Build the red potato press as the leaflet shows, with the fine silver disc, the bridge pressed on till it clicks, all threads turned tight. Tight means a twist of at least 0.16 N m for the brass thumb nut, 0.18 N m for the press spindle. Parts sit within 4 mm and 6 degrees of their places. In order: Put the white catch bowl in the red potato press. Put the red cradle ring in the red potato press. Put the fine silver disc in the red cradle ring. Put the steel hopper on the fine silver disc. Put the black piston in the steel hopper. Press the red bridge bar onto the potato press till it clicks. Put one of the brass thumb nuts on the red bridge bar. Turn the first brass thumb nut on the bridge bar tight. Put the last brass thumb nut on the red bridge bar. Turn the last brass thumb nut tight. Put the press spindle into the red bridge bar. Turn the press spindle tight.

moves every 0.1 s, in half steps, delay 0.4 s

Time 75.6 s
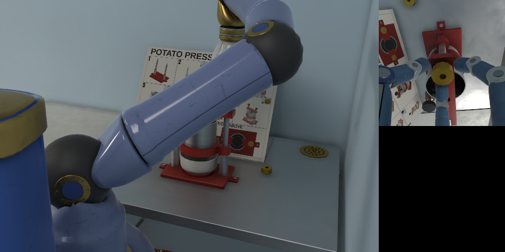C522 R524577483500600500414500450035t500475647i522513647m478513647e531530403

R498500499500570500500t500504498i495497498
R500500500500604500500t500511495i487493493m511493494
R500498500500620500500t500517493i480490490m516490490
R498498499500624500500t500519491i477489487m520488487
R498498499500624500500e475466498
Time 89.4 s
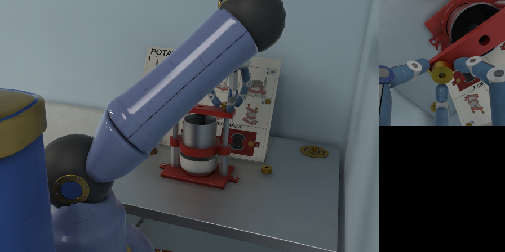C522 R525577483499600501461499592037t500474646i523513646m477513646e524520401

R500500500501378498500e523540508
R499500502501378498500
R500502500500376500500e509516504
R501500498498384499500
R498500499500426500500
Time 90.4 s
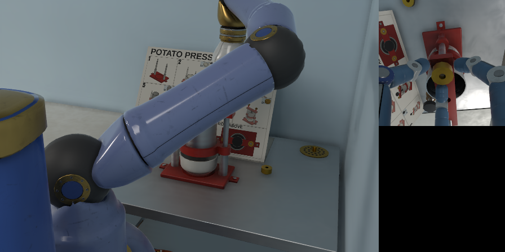C522 R525577483499600500418500442037t500474646i523513646m477513646e533533404

R497500501501536498500
R498500499500524500500t500504500i496498500m504498500
R500500500500526500500t500504500i496498500m504498500
R500500500500538500500t500504500i496498500m504498500
R500498500500570500500t500499500i500500499m504498500
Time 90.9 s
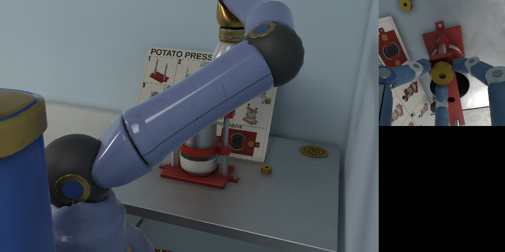C522 R524577483500600501408501460030t500477646i520511646m480512646e532531403

R500500500500602500500i500500499m504497500
R500500500500618500500t500505498i493497497m505497498
R500498500502622501500t500514495i483491493m513491493e478468495
R500498500502624501500t500521491i476487487m520487486
R498498499502622501500t500521490i476487486m521485485
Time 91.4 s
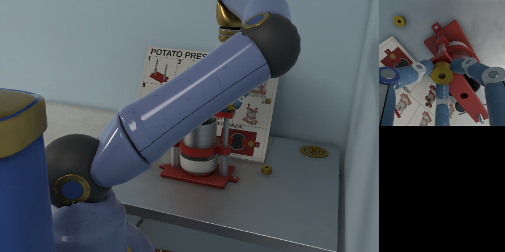C522 R524577483501600500400501509027t500478647i520511647m484511647e529526403

R498498499500622500500
R498498499500622500500i478486486
R498498499500622500500m522486485
R498498499502622501500t500519490
R498498499502622501500
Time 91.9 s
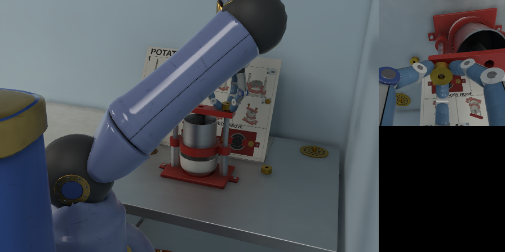C522 R525577483500600500463500593022t500480646i516510646m484509646e522517402

R497498501500622500500
R497498501500622500500
R496498500501622498500
R496498500501622498500
R497498501500618500500
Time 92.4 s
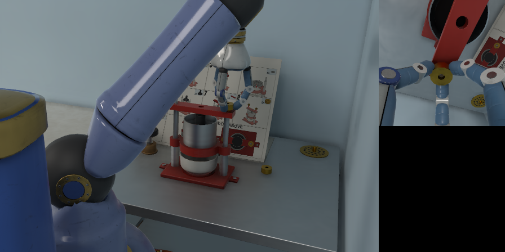C522 R525577483500600500574500567022t500480646i516509646m484510646e513509403

R497498501502598501500t500518491i478485486m522484485
R497498501501576498500
R497498503500564500500
R497498503500562500500
R497498503500562500500e493496501
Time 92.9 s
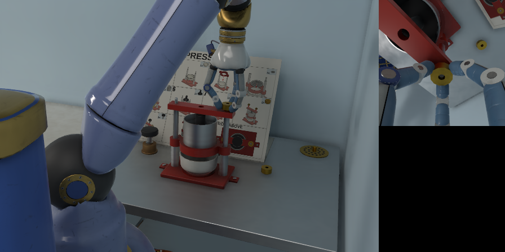C522 R525577483500600500598500481022t500481646i516510646m484510646e505504405

R497498503501562498500
R497498503500562500500e501500498
R497498503500562500500m520482484
R498498504500562500500i475488485m518480485
R498498504500560500500
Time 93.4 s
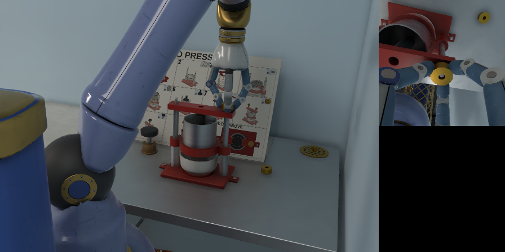C522 R525577483500600500572500430022t500481646i517508646m485511646e502502406

R499498502500546500500i473491485m516477485
R497498501500530500500i474494486m515475485
R495498502500522500500i474497486m514473484
R495498502500522500500
R500500500500498500500t500519491i473499487m513471485
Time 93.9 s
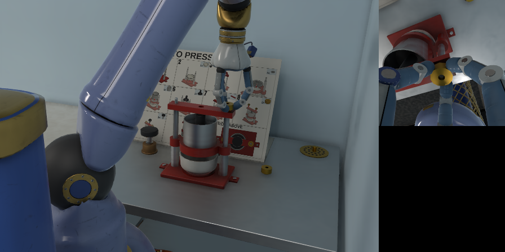C522 R525577483500600500528500404022t500481646i518503646m488515646e501502406

hold
Rt500518491i473500487m513470484
hold
hold
R497498501t501516493i481495490m516477486
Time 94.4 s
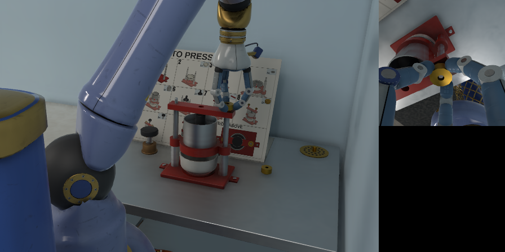C522 R525577483500600500521500402022t500480646i517504646m487514646e501501406

Rt500507497i492497497m507492496
R497498503t500500499i501498500m500501500
Rt500499500i502499500m499500500
Rt500498500i502499500m498500500
Rt500498500i501500499m497499500
Rt500496500i504501499m495501500
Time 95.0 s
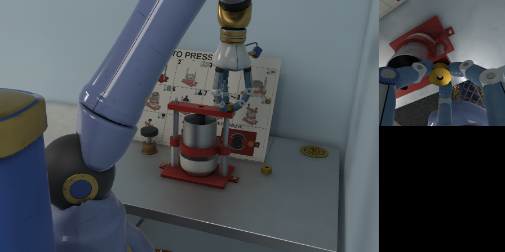C522 R525577483500600500521500402023t500479647i515509646m487514646e501501406

R500492500t500496500i504502499m494501500
R500478500t500494500i508505500m491501500
R503470499500492500500i506504501m493500500
R511476500500476500500m495499500
R527488503500454500500m497499500
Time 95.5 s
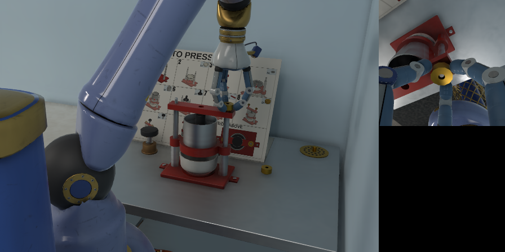C522 R525577483500600500521500402032t500475646i520511646m482516646e501501406

R548500510500432500500
R561520516498416499500i500501500
R560546527498404499500e558554528
R553566534499398502500e557560534
R547580536500398500500
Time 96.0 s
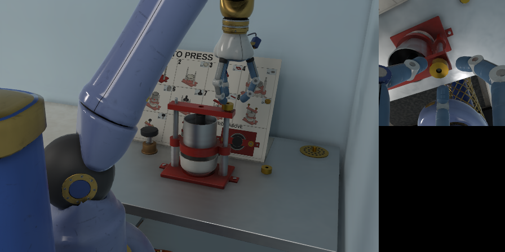C522 R528572484500600500543500410043t500470646i526514647m475516647e505504407

R544586533502396501500
R541588527502396501500
R536588518501400498500
R530588507501404498500
R523580497501418498500
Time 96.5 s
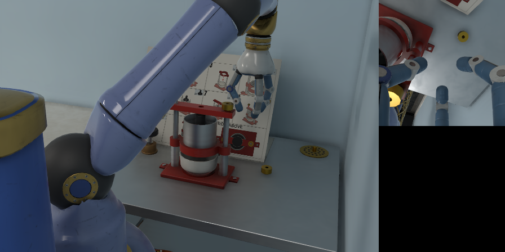C522 R544589492499600499599501485044t500470646i526515647m474515647e520521415

R516564494502438501500
R507542494502460501500
R502520496500482500500
hold
hold
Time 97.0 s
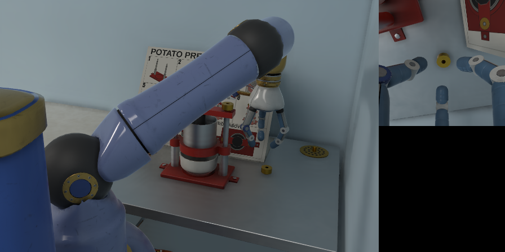C522 R551610494500600499581501558044t500470646i526515647m474515647e529535417

hold
hold
R509516495501500498500t500502500i498499500m502499500
R516534494t500503499i496498499m504497499
R516542494t500510497i487492495m513492495
R510538498502498501500t500502499i498498499m502498499
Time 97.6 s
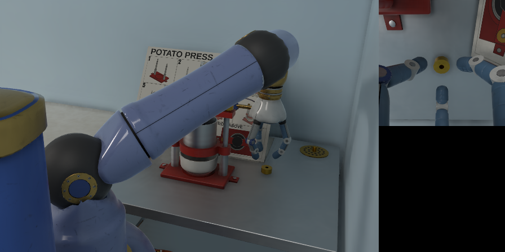C522 R551612493500600499576501565044t500470646i526515647m474515647e530536416

R503532497t500507498i491494497m509495497
R501524498t500496502i506503503m494503503
R500514500
Ri507504503m493504503
Ri503502501m497502501
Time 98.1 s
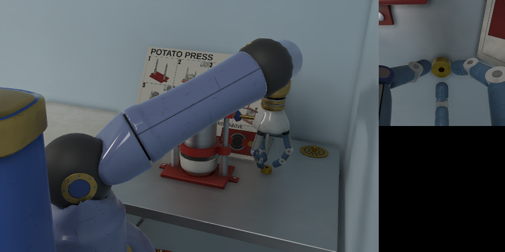C522 R555621492500600500576500565028t500477645i518510644m481511644e532541416

hold
hold
hold
R500498500t500505500i495497500m505497500
hold
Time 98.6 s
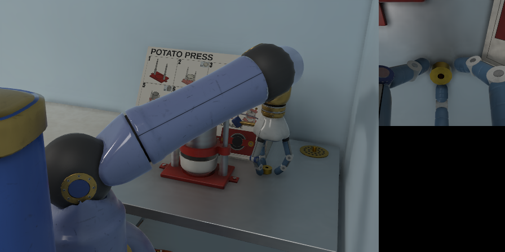C522 R555623492500600500576500565038t500473646i524513647m476514647e533541416

R500498500i495497500m505497500
Rt500505500i495497499m505497499
Rt500505500i495497500m505497500
R500494500t500500501i495497500m505497500
R497472501t500505497i492496496m508496496
R492446503t500512494i485492491m515491491
R475424511500488500500t500518491i480489487m521489487
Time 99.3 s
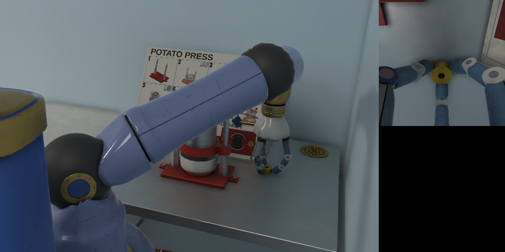C522 R555623492500600500576500565025t500479647i518510647m482510647e533541416

R459412519500470500500t500516492m520489488
R446412522498438499500
R442418522498408499500
R443428520499392502500
R444436517499390502500
